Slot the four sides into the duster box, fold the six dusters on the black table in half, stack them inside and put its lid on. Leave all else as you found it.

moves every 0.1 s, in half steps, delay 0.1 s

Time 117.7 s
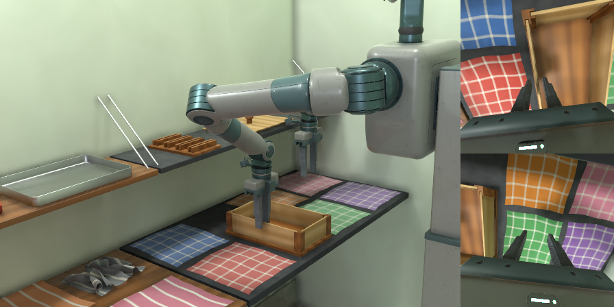C516 R571666762500600500564500577055e651577783 L521683684500600501565500576030e482566627

L501442498e495460495
Le498474501
L501486498
hold
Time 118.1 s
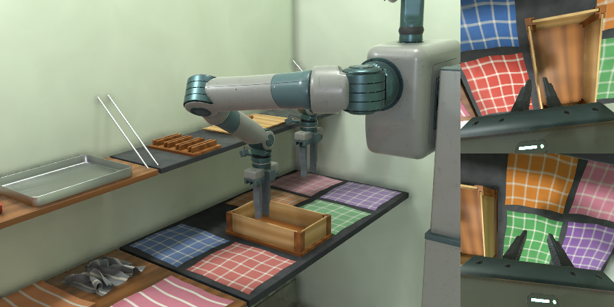C516 R571666761500600500564500577055e651577783 L522676684500600501565500576030e481561626

hold
hold
R501500496 L523490500500500500504
R499502496 L545480505500500500510
R499506496 L578468513
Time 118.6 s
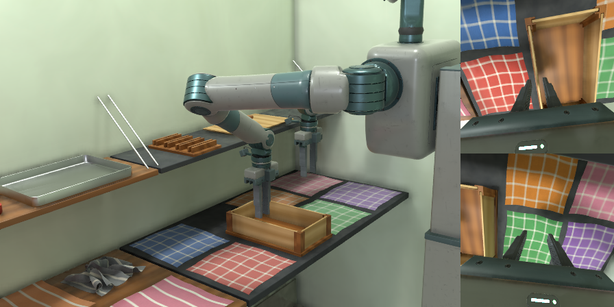C516 R571666761500600500564500577055e651577783 L523675684500600501565500576040e481560627

R499508496 L600460517500500500505
R499510496 L616460525e539492579
R498510494500502500500 L623464534500500500503e548496589
R497510495 L621476545500502500500e559502598
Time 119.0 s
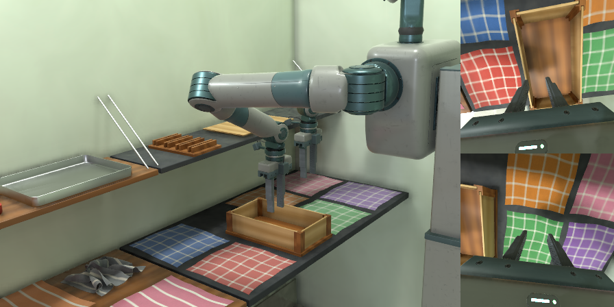C516 R571667761500600500564500577055e650578783 L538670688500600501565500576048e487559638

R497510495500504500500 L619488553e565514599
R497510497 L618498562500504500500e574522600
R497510497500504500500 L619504566499504498504e579528597
R497510497502506499500 L618504570499504498500e588524597
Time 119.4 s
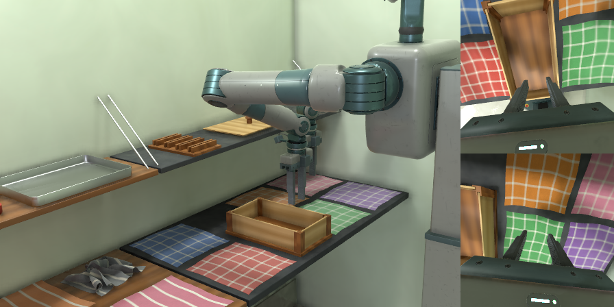C516 R570669761500600500566500575055e650579782 L556668697499600500566500575052e498561654

R498510494 L618506570499504498500
R498510494502506499500 L618506572502506499500
R498510494 L618508570502506499503
R497516495500504500500 L613514569
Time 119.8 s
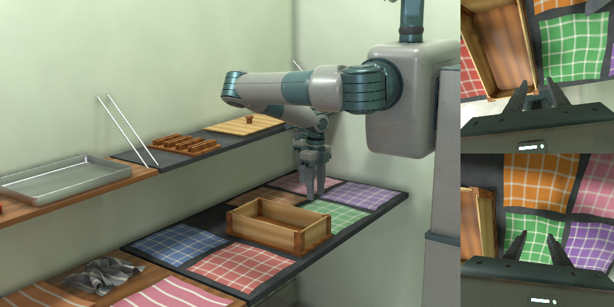C516 R570671761500600500568500573055e649581782 L576669710500600500568500573055e512565668

R497524497500504500500 L607524569e600540565
R499538496 L594542568502502499500e594564550
R499554496 L583562565e587592533
R499572496500502500500 L568582561502502499500e582626514
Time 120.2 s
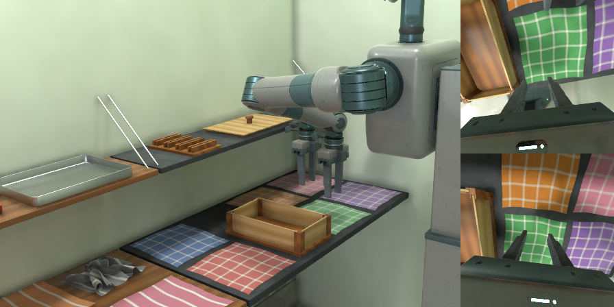C516 R570676760500600500569500572055e648583781 L590674720500600500569500572055e527574678

R497584495 L555596554e578638498
R499594496 L539604539e569634486
R499596496 L525604524e559612482
R501584496 L513588511e542592479
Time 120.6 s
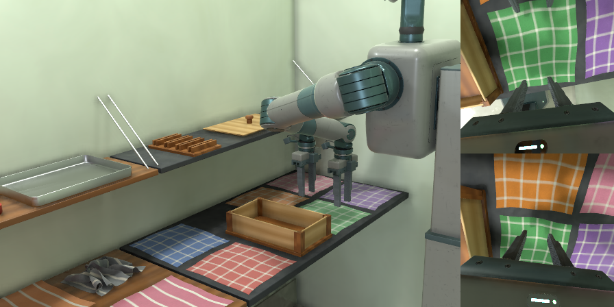C516 R569689760501600500570500572055e645590778 L599688728500600499570500572055e539594677

R501564498 L505568503e529576476
R501538498 L500542500e518554481
hold
R499506498
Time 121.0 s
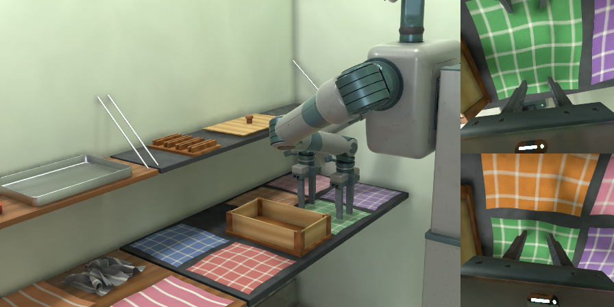C516 R569699760501600500570500572055e644595777 L600699730500600500570500572055e542604674

R499500498 L499502496
hold
hold
hold
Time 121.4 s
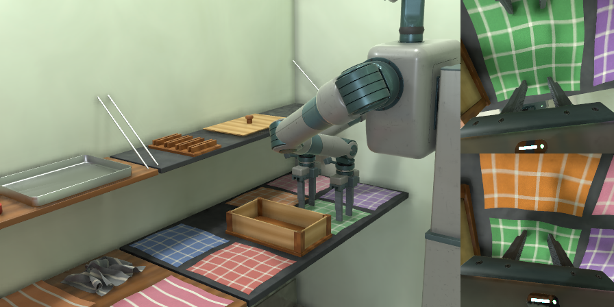C516 R569700760500600500570500572055e644595777 L600700729500600500570500572055e542604674

hold
R501498498
R501502498 L499500498
R501504498 L499504498
R499506498 L499506498
R499506498 L501506498
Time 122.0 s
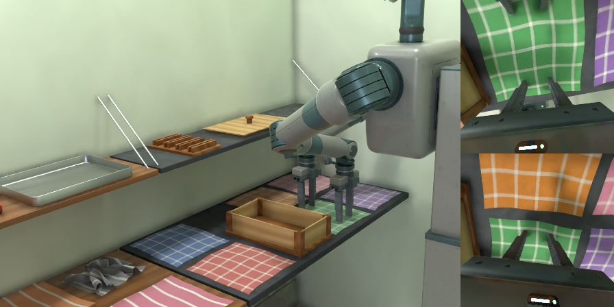C516 R569700760500600500570500572055e644595776 L600700730500600500569500572055e542604673

R499506498 L501504498
R501506498 L501504498
R501506498 L499506498
hold
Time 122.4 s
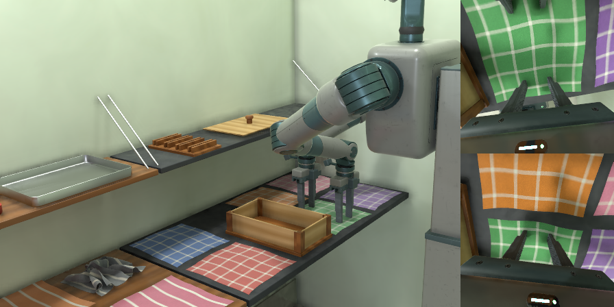C516 R569702760500600500570500572055e643596776 L600701730500600500570500572055e543605673

hold
L499500498
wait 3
R501504498 L499502498
hold
hold
R501504498500500500493 L499504498500500500493
hold
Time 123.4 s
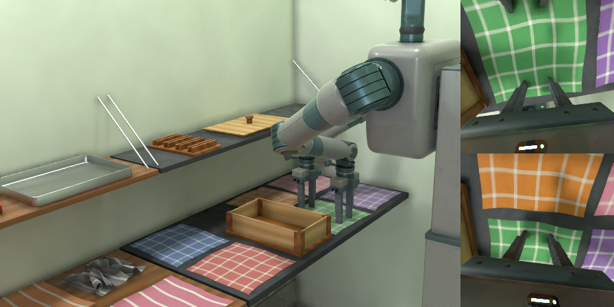C516 R569702760500600500570500572055e643596776 L600702730500600500570500572055e543605673

hold
L499502498
R501504498500500500492 L499502498500500500492
hold
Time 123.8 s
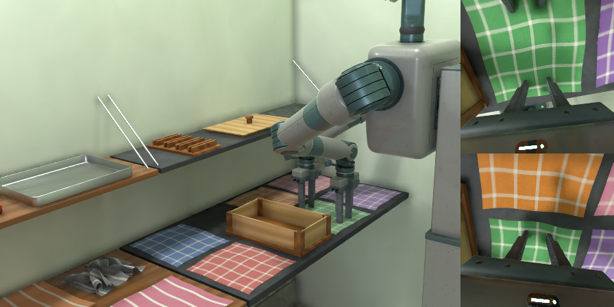C516 R569702760500600500570500572042e643596776 L600702730500600500570500572041e543605673

hold
R501502498
R501502498500500500492 L499504498500500500492
R501504498
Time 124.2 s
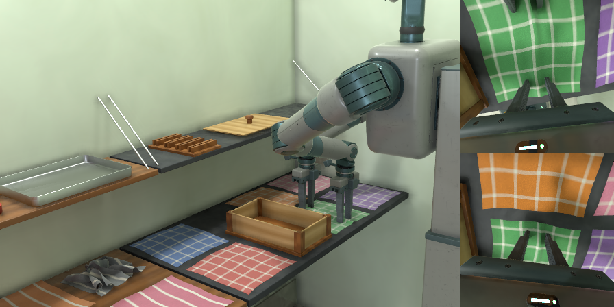C516 R569702760500600500570500572034e643596776 L600702730500600500570500572034e543605673

L499502498
hold
R501504498500500500492 L499502498500500500493
hold
L499504498
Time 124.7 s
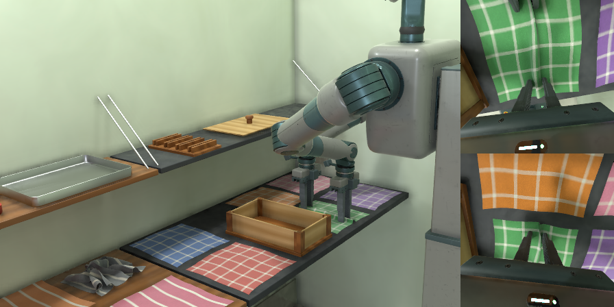C516 R569702760500600500570500572027e643596776 L600702730500600500570500572028e543605673

hold
R501504498500500500493 L499502498500500500492
hold
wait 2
R501504498500500500492 L499504496500500500492
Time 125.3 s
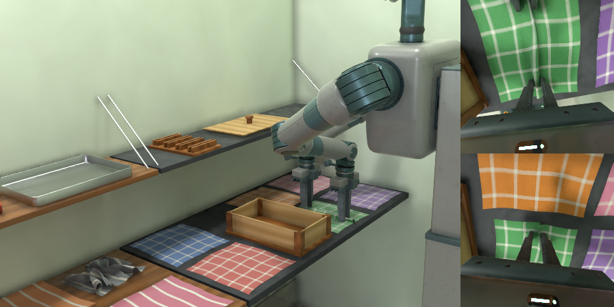C516 R569702760500600500570500572021e643596776 L600702730500600500570500572021e543605673

hold
hold
hold
R501502496500500500494 L501502496500500500495
R501504496
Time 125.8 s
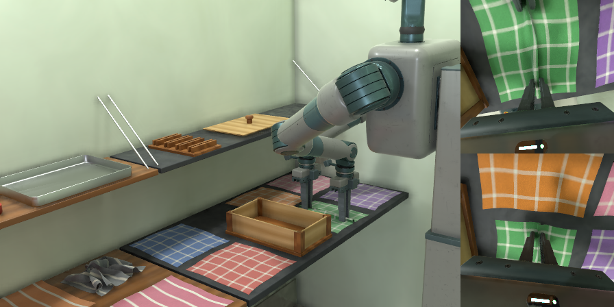C516 R569702760500600500570500572009e644596776 L600702730500600500570500572011e543605673

L501504498
hold
L501504498500500500495
hold
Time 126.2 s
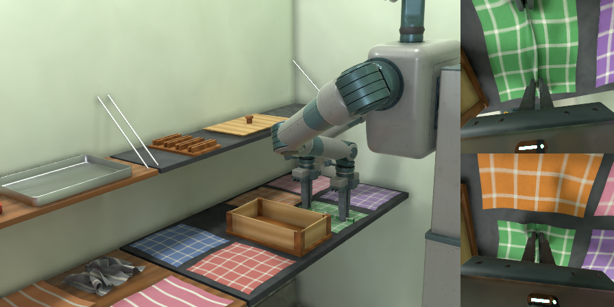C516 R569702760500600500570500572009e644596776 L600702730500600500570500572009e543605673

L499502496500500500495
L499502496500500500495
L499504496500500500495
hold
hold
L499502496
hold
hold
L501504496
hold
hold
hold
hold
L499502496
hold
L499504496
hold
hold
hold
hold
L499502496
hold
hold
L501504496
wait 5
L499502496
hold
L499504496
hold
hold
hold
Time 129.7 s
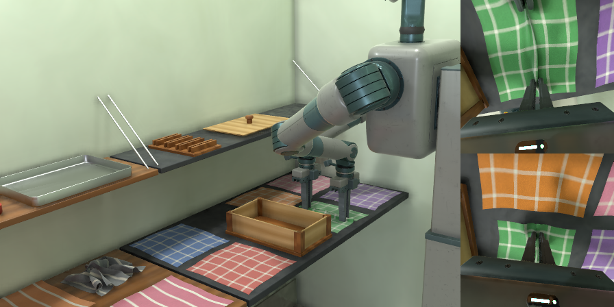C516 R569702760500600500570500572009e644596776 L600702730500600500570500571009e543606673

hold
L501502496
hold
hold
L499504496
hold
hold
hold
hold
L499502496
hold
L499504496
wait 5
L501502496
hold
hold
R501496496 L499496496
R501490496 L499490496
R501484498 L499484496
R501478498500500500495 L501478498
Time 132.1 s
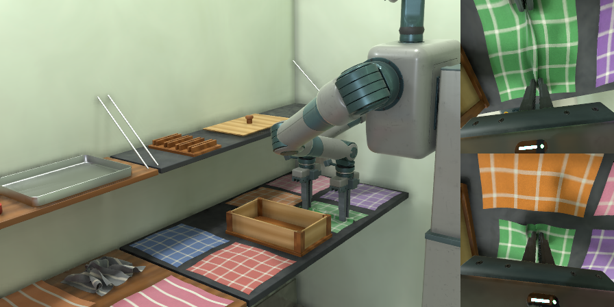C516 R569701760500600500570500572007e644596776 L600701730500600500570500572009e543605673

R501476498 L501476498
R501474498 L501474498
R499472498 L501472498
R499468498 L499468498
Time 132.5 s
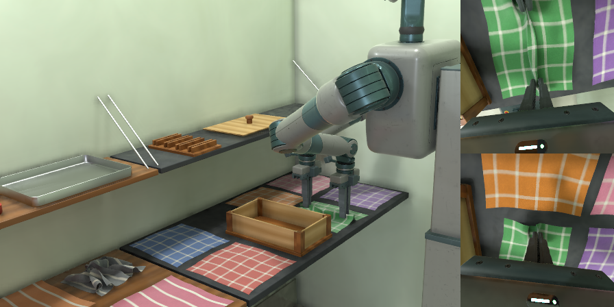C516 R569697760500600500570500572003e645594777 L600697730500600500570500572009e541604674

R499458498 L499460498
R499448498 L499450498
R499440498 L499442498
R499438498 L501438496e484466510
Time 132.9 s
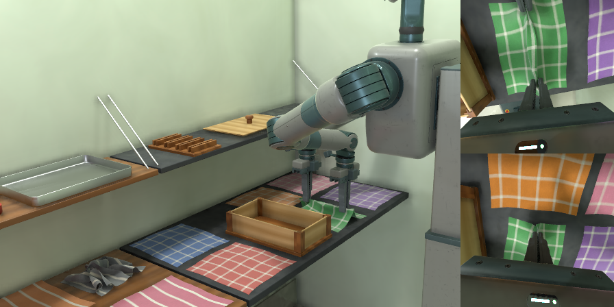C516 R569690760500600500570500572003e646590779 L600690730500600500570500572009e539600674

R501438496 L501438496e484464510
R499438496 L501438498e486464510
R499440498 L501440498e487468507
R501446498 L501446496e489470507
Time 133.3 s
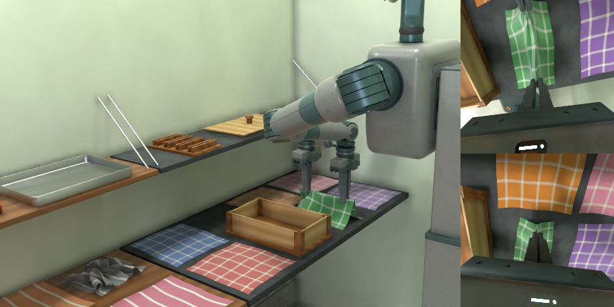C516 R569681760500600500570500572003e647586780 L600681730500600500570500572009e537595676

R501456498 L501456498
R501466498 L499466498
L499478498
R499488498
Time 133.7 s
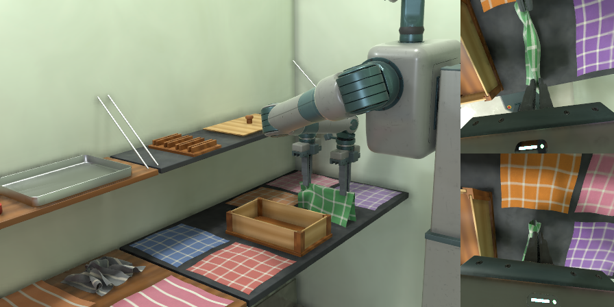C516 R569675760500600500570500572003e648583781 L600675730500600500570500572009e536591677

R499494498
hold
hold
hold
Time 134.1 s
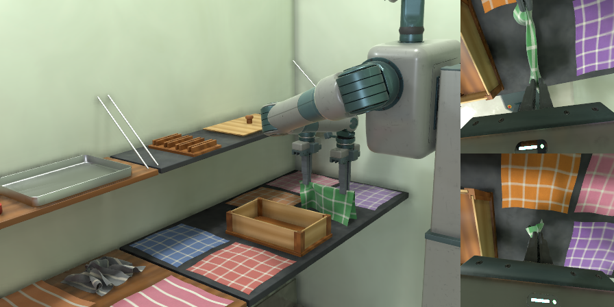C516 R569675760500600500570500572003e648583781 L600675730500600500570500572009e535591677

hold
R499498496
hold
hold
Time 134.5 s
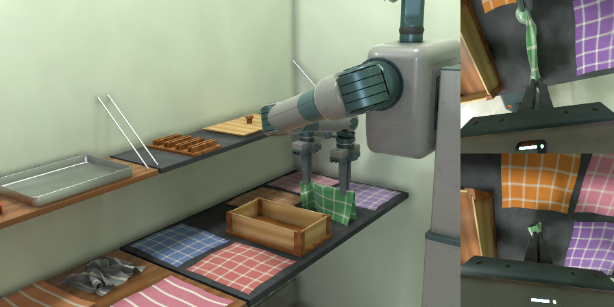C516 R569675760500600500570500572003e648583781 L600675730500600500570500572009e535591677

L501498496
hold
hold
hold
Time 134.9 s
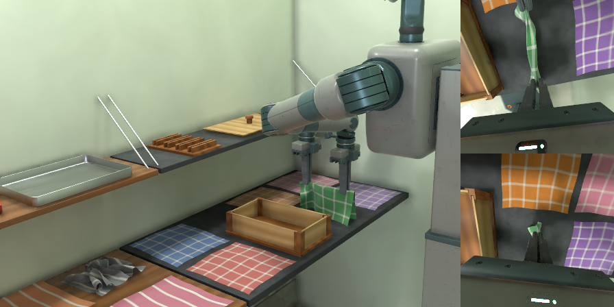C516 R569675760500600500570500572003e648583781 L600675730500600500570500572009e535591677

hold
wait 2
R497486495 L499486496
R494472493 L497474495
R489452490 L492454492
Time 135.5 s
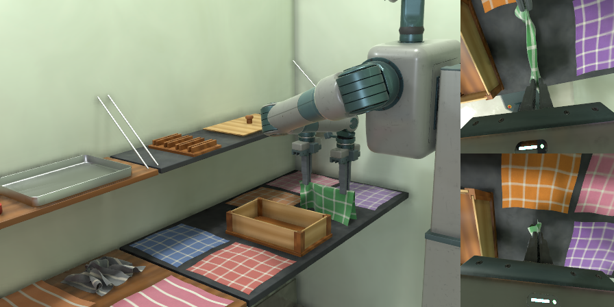C516 R569674760500600500570500572003e647582781 L600674729500600500570500572009e535590677

R488440487 L489442488
R485432483 L486432487
R483430482 L484430486
R479432483 L481432484500498500500
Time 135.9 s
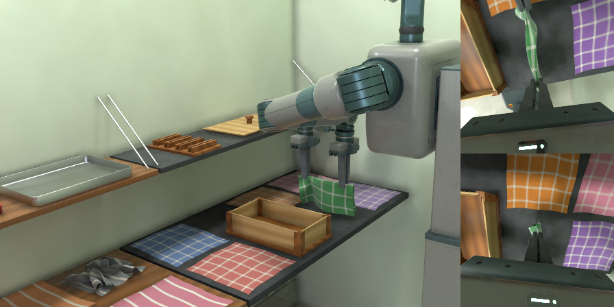C516 R567666758500600500570500572003e646578782 L598665728500600500570500572009e531586676

R476436479 L479438483e470462496
R471444477502498501500 L474444480501498502500
R466452474 L467452476501498504500
R459458469505496503500 L462460473503496503500
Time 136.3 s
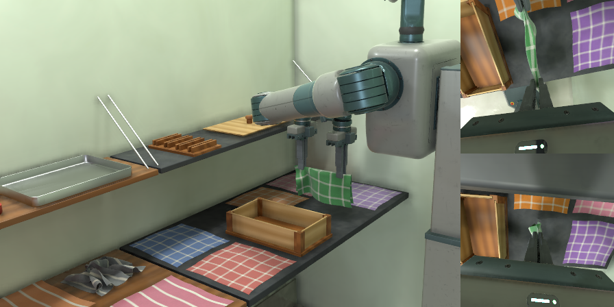C516 R563656755499600501569500572003e642575782 L595656726499600501569500572009e526580675

R452466467505496505500 L457466470503496503500
R447472462505496505500 L450474468505496505500
R442478459506496507500 L447480464505496505500
R439482458506496507500 L445484463506494507500
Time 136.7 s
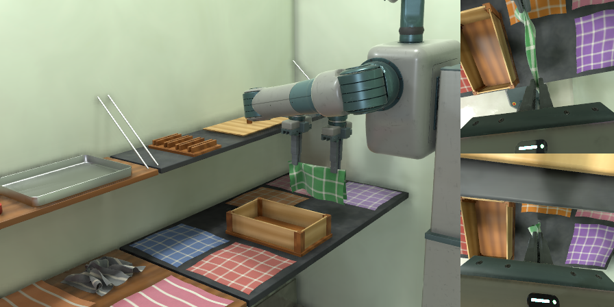C516 R556651751497600503568500573003e634574781 L588651722497600503568500574009e519577671

R439486458506494507500e436494484 L442486461
R439488456 L444488459503494505500
R441490456503496505500 L445492455503496505500
R442492451503496505500 L446494452503496505500
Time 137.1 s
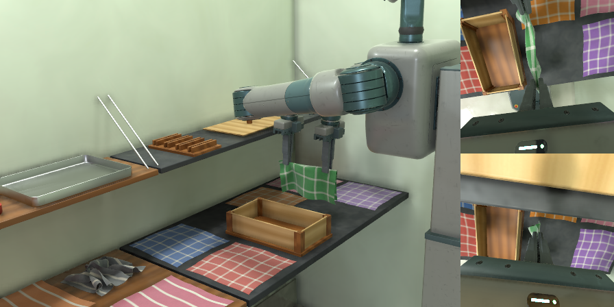C516 R546649744494600505566500575003e624573778 L579649716494600506566499576009e511575666

R445496448 L447496450e449490456
R446498446503498503500 L449498447e450492453
R450500445 L450502445e449496449
R453502446 L455502446e454498450
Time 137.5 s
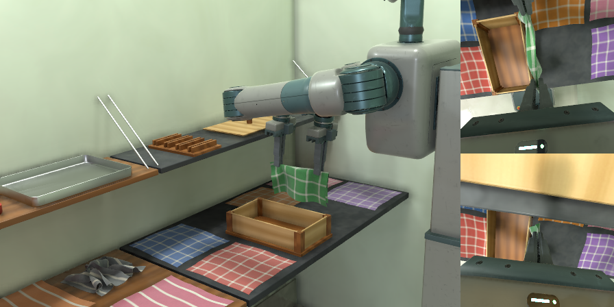C516 R538649737492599507565500576003e614574774 L571649709492599507565500576009e503574658

R458502449 L460502449e459500453
R466502457 L468502457e467498461
R475500467 L477502467
L486500479
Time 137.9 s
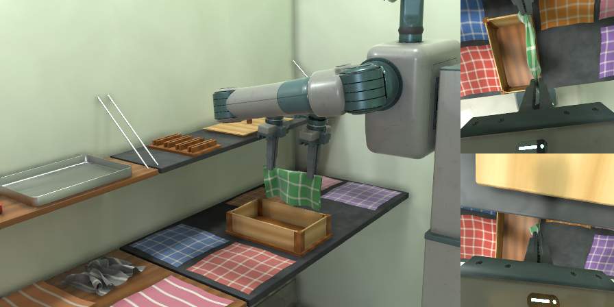C516 R531649729492599507565500576003e607575770 L564650701493599507565500576009e498574652

R493498489
L498498494
hold
hold
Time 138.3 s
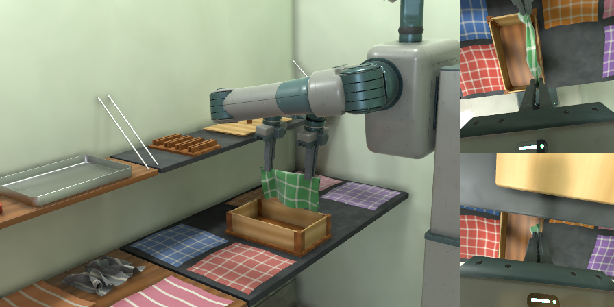C516 R530649728492599507565500576003e606575770 L563650700492599507565500576009e497574651

hold
hold
hold
hold
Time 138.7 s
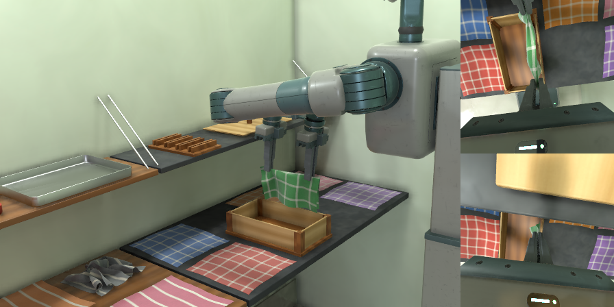C516 R530649728492599507565500576003e606575770 L563650700492599507565500576009e497574651

R499508498 L499506498
R499516498 L499516496
R499530498 L499530496
R499540498501498502500 L499538496
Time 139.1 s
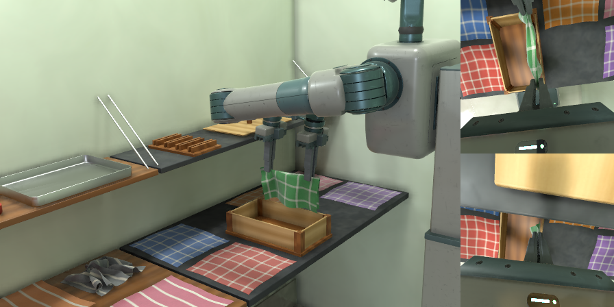C516 R530651728492599507565500576003e606576769 L563651700492599507564500576009e497575650

R502546499 L502544499501500502500
R505548503 L505546503
R510546508 L510546508
R511546512500500500500 L513546511
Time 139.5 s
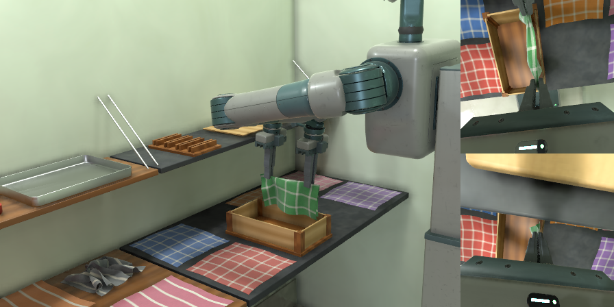C516 R530658728492599507564500577003e607580769 L563658700492599507564500576009e498580651

R514546513 L513546511502500499500
R511546512502500499500 L511546512
R508546506504500499500 L508546506503500497500
R504546501505500497500 L504546501505500497500e498528486
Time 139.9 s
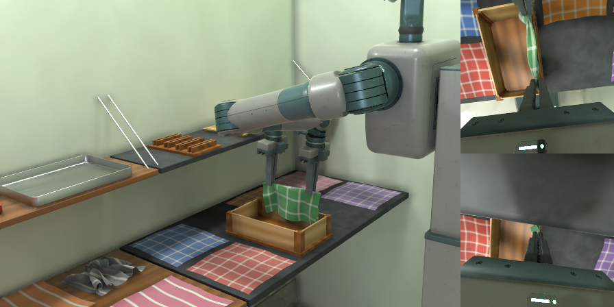C516 R532666730492599507564500576003e608584769 L565666702492599507564500576009e501585651

R496542491505500497500 L496542493507500494500
R487536483507500494500 L489538482507500494500
R481532476507500494500 L481530476507500494500
R477528469507500496500 L477528469
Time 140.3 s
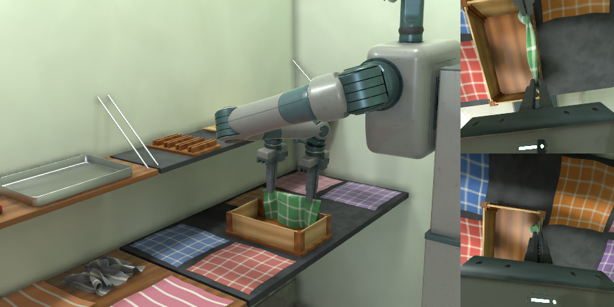C516 R531672729494599510564496576003e604587765 L564672701494599510564496576009e499589647

R475528469505500497500 L477528467505500497500
R475528467505500497500 L475530467505500497500
R475530469505500497500 L477530469505500495500
R476530471505500497500 L478532471505500495500
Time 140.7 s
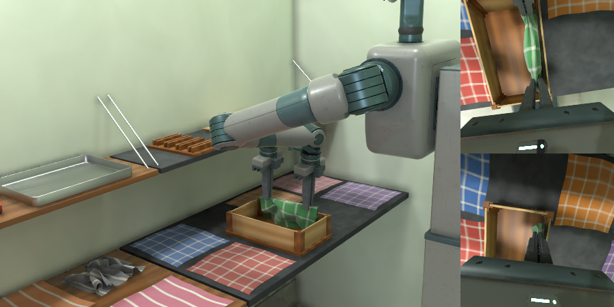C516 R527677725497599512564492576003e598590760 L560677697496599513564492576009e495592639

R478532471505500497500 L477532469505500495500
R478532471505500497500 L478532471505500497500
R478532471505500497500 L476532471505500497500e480514449
R478532471505500497500 L478534471505500497500e481512451
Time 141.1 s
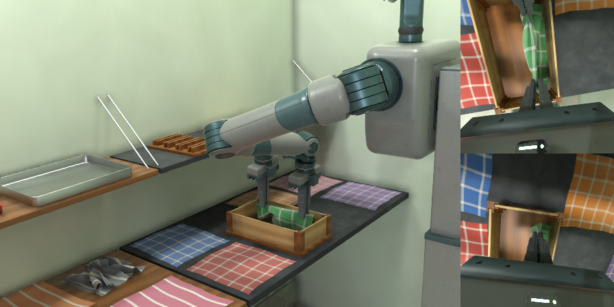C516 R523682720499599515564489576003e592593754 L556682692499599515564489576009e492596631

R478532471506500498500 L478534471505500497500
R478532471506500498500 L477534469
R478532471 L478532471503500497500
R476532471503500497500 L476532471503500497500
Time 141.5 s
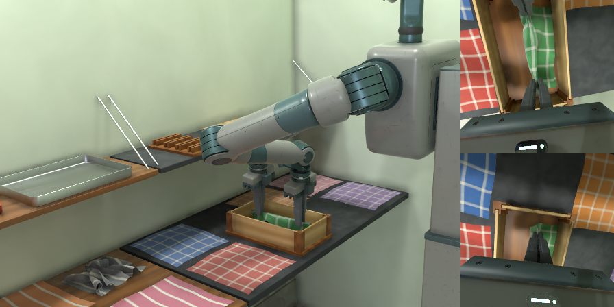C516 R520688716501598518564486575003e587596747 L553688688501598518564486576009e489598623

R476532471503498497500 L478532471503500497500
R475530469 L475530469503500497500
R478526471504500499500 L477526469
R478520471 L478520471
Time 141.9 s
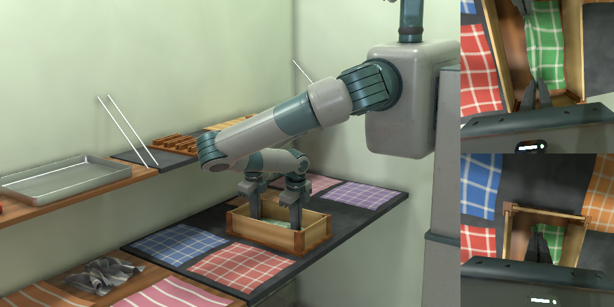C516 R516693711503598519563483576003e582599740 L549693683503598520564483575009e487600615

R481514476 L483514475
R487508481 L487508481e492496479
L493504487e495494489
Le497496495
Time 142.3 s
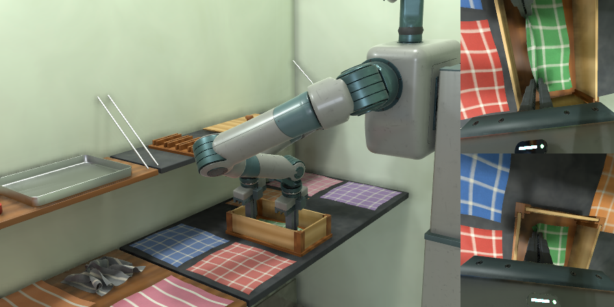C516 R513696707503598520564482575003e579600735 L546695679503598520564483575009e486600611

hold
hold
R500498500
hold
hold
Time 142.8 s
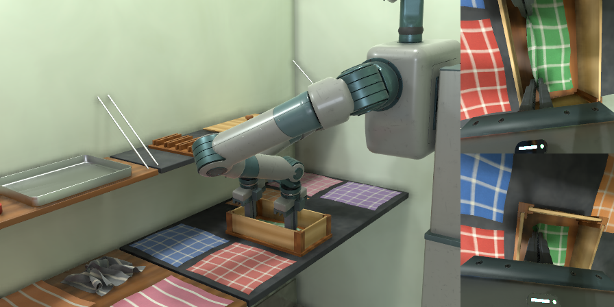C516 R512696707503598520564483575003e579601735 L545696679503598520564483575009e486600611

hold
hold
R504498501
R505498503 L504500501
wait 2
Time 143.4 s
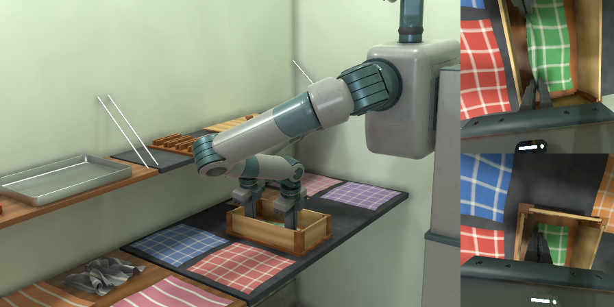C516 R512696707503598520564483575003e579601735 L545696679503598520564483575009e486600611

L502498501
hold
hold
R502498501500500500517 L502498499500500500511
hold
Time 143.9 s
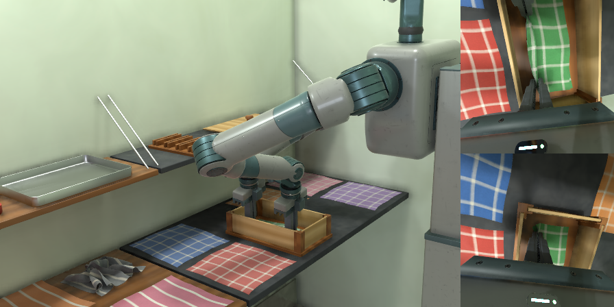C516 R513696707503598520564483575014e579600735 L546696679503598520564483575009e486600611

hold
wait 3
R501486498 L501486498
R500472494 L503472495
R501452489 L502452491e485470498
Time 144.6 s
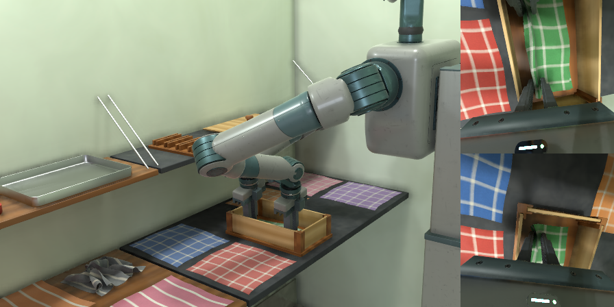C516 R512695707503598520564483575020e579600736 L546695679503598520564483575020e486599611

R501438487500500500503 L501440487500500500503e482462496
R503430487498500501500 L501430487e481454499
R506428490 L503428489499500502505
R506430492496500501500 L506430492497500503500
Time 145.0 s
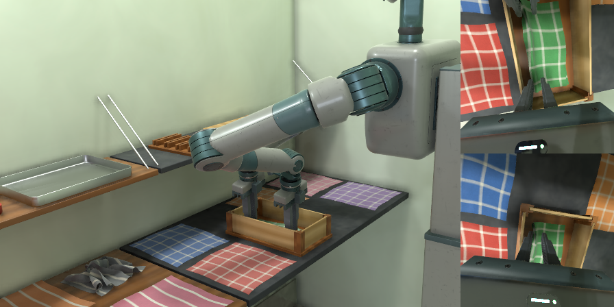C516 R512686705503598520564483575023e578595738 L545686677503598520563482575020e483593610

R508434492496500501503 L507436494495500503506
R507446494497500503500 L507448496
R505460497497500503500 L506460498497500503500
R506474498 L504474499
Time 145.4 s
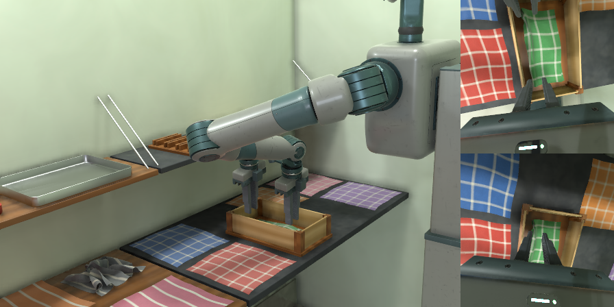C516 R513677704501598518564485576026e579590742 L546677676502598518564485576026e482588612

hold
hold
hold
hold
